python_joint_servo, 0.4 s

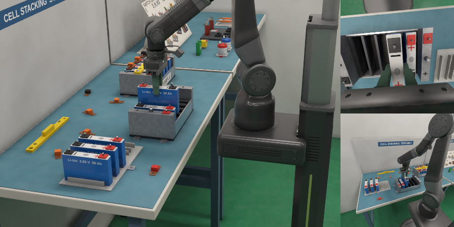R joints -22 17 110 0 53 -158, 397 68 150, 0 0 -100, -1 100 0, 27. Torso joints 484. Base. Camera -181 1769 845, 27 -87 -40, -96 -29 -3
arm.servo_j([-0.387, 0.299, 1.915, 0.003, 0.928, -2.762])
arm.gripper.move(0.027)
torso.move(0.484)
base.move(0.000, 0.000, 0.000)

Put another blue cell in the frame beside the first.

arm.servo_j([-0.387, 0.408, 1.969, 0.003, 0.766, -2.763])
arm.gripper.move(0.000)
